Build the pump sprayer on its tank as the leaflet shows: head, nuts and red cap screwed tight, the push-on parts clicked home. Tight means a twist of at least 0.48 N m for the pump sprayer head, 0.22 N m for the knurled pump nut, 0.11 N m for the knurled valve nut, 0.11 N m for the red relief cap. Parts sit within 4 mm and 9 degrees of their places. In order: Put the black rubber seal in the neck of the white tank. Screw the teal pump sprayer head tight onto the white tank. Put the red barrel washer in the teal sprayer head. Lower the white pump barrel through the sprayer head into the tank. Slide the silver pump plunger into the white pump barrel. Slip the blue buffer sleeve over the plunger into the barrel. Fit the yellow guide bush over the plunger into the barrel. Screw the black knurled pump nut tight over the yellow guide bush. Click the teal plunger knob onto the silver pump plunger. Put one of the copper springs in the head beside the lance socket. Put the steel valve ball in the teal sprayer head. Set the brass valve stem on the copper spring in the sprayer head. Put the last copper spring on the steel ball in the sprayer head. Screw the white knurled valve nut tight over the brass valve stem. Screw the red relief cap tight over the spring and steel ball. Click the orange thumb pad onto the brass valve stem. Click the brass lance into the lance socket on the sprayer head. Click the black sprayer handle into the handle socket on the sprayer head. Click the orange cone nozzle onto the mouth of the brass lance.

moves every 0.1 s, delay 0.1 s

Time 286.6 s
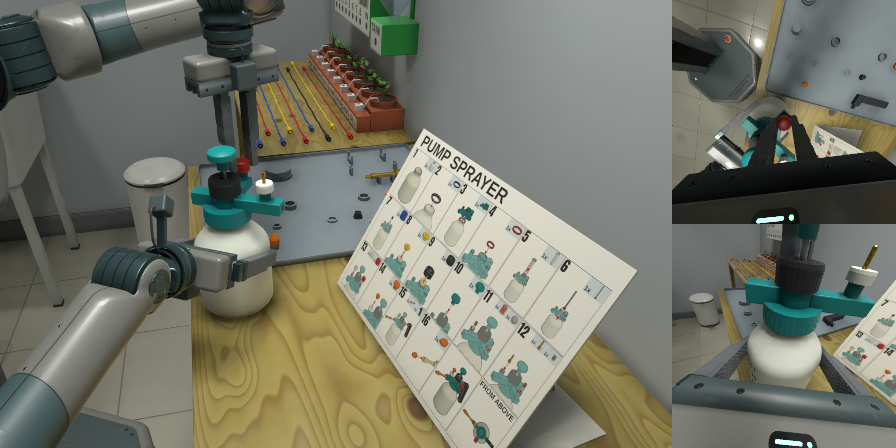C531 R458627442529541586595500468117e405614308 L461595454500600500585500553025e459544537

hold
hold
hold
hold
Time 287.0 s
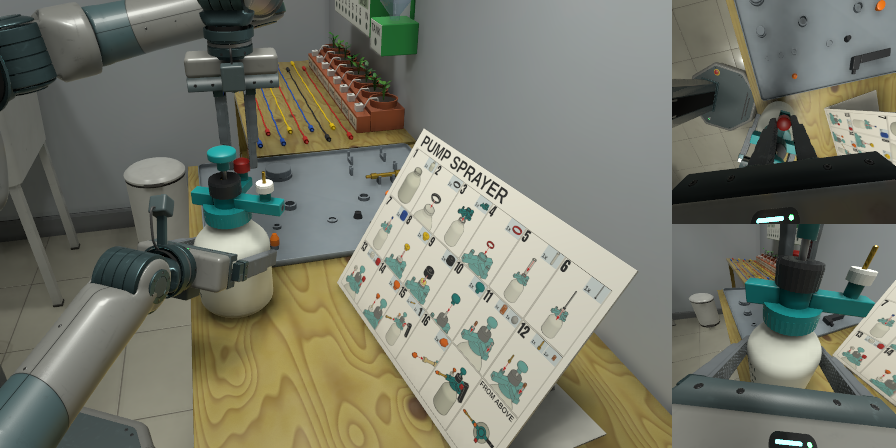C531 R458627442529541586595500468117e405614308 L461595454500600500599500517025e459545537

hold
L498499499500500500514
L498499499500500500508
hold
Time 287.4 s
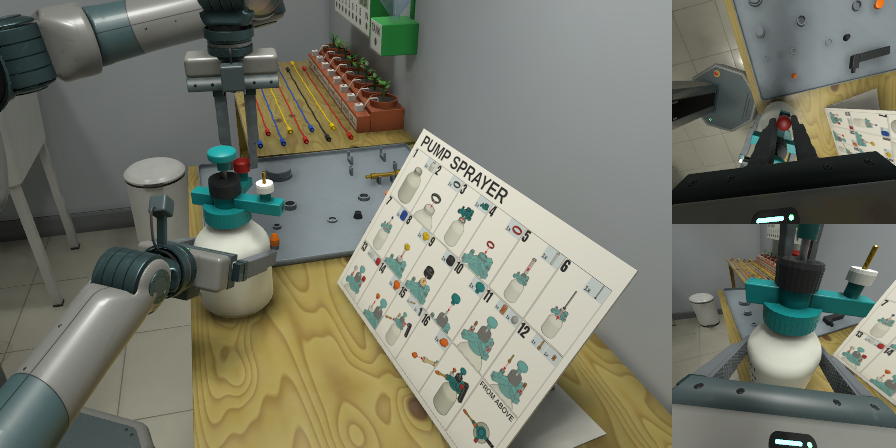C531 R458627442529541586595500468117e405614308 L461595454500600500599500516039e459545537

hold
L499499500500498500500
L499499500500484500500
L499499500500468499500
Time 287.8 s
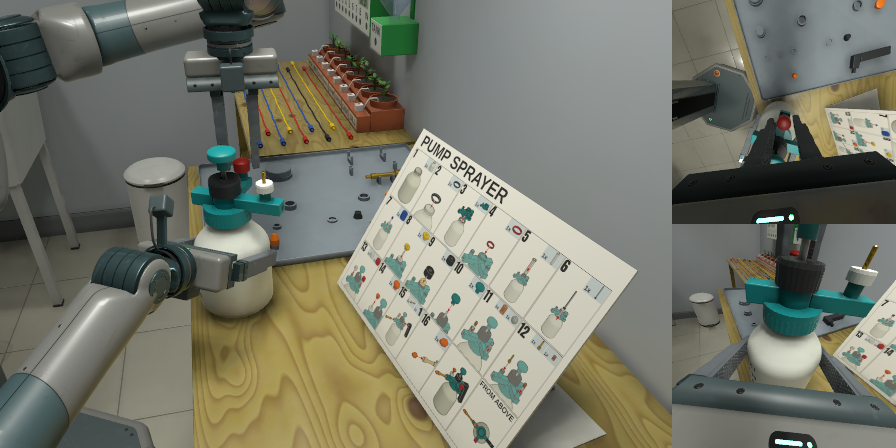C531 R458627442528541586595500469117e405614308 L461595454500600500599500517033e459545537

L499498499500449499500
L499499499500436500500
L499499500500428500500e498491501
L499499500500424500500
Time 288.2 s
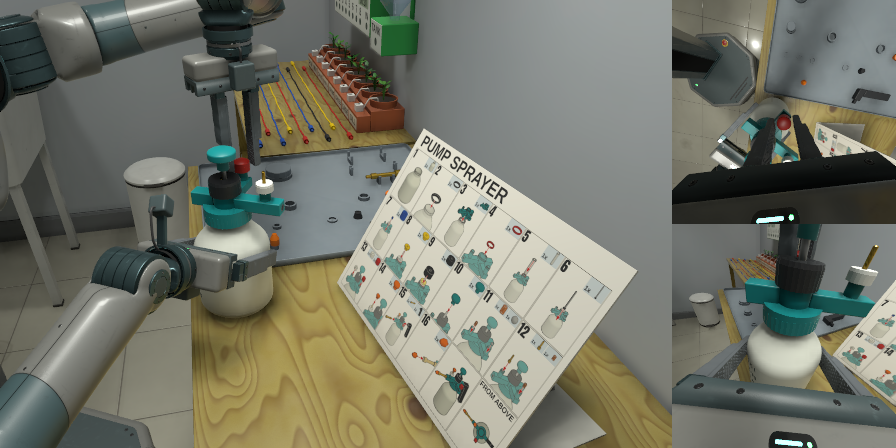C531 R458627442528541586595500469117e405614308 L461595454500600500578500563033e459544537

L498499500500423500500
L498499499500423500500e498490500
L498499499500423500500
L499499500500423500500
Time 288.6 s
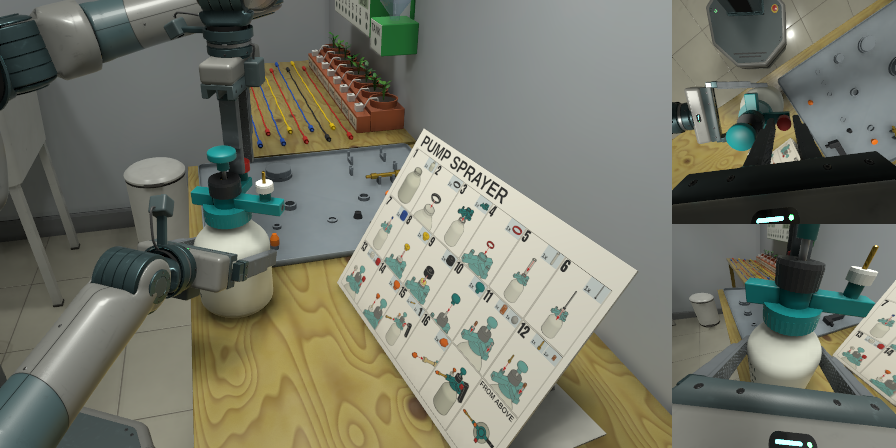C531 R458627442528541586595500469117e405614308 L461595454500600500508500600033e458541537

L499499499500422500500e498489500
L499499500500423500500
L498499500500429500500
L498499499500439500500
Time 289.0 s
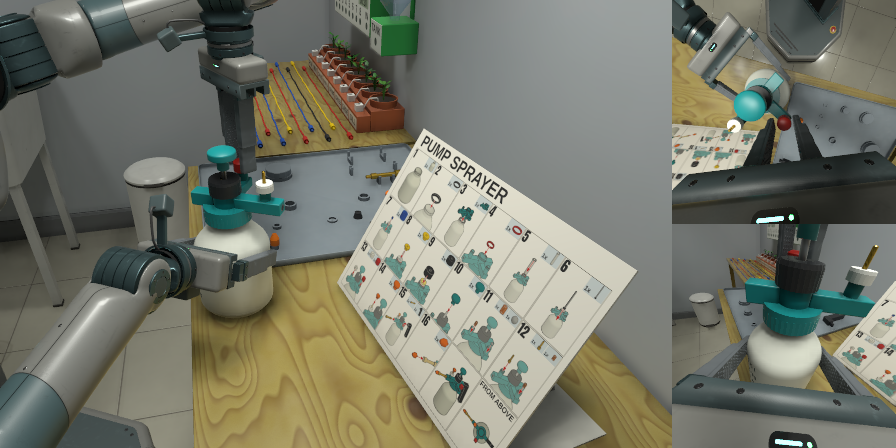C531 R458627442528541586595500469117e405614308 L461595454500600500433500574033e457538538

L498499499500458500500
L499499499500476500486
hold
hold
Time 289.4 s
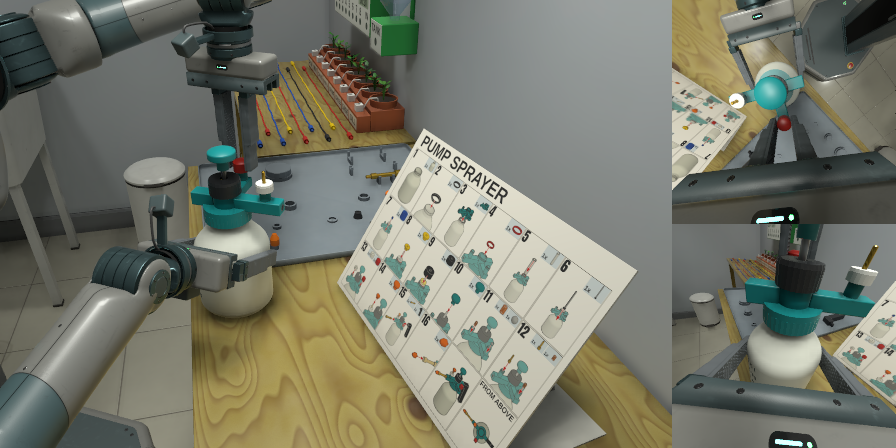C531 R458627442528541586595500469117e405614308 L461595454500600500407500538025e457536538

hold
L499498500500502500493
L499498500500512500504
L499499500500524500500e501502498
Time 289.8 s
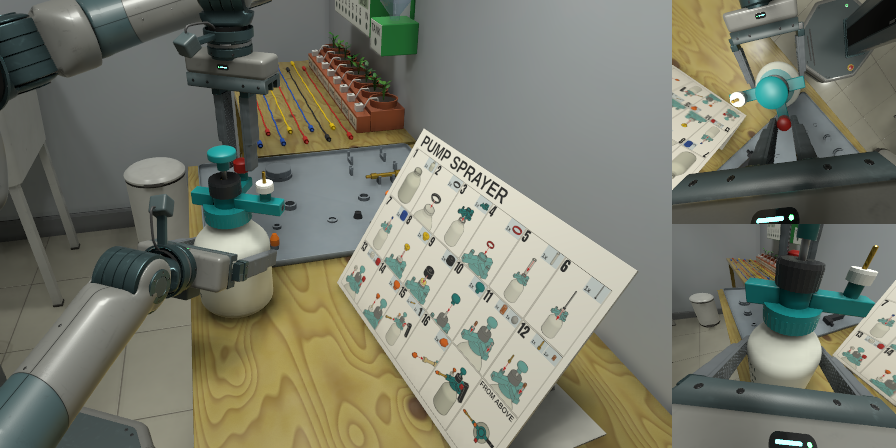C531 R458627442529542586595500468117e405614308 L461595454500600500407500537025e457536538

L498499499501539500500
L498499499501549500500
L498499499500555500500
L499499499500556500500e502506500
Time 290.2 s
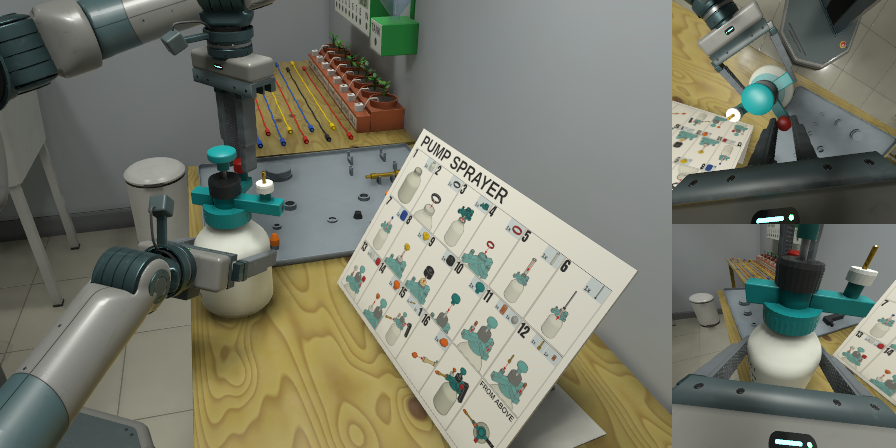C531 R458627442529541586595500468117e405614308 L461595454500600500428500570025e457537538

L499499500500553500500
L499499500500546500500
L499499499500532500500
hold
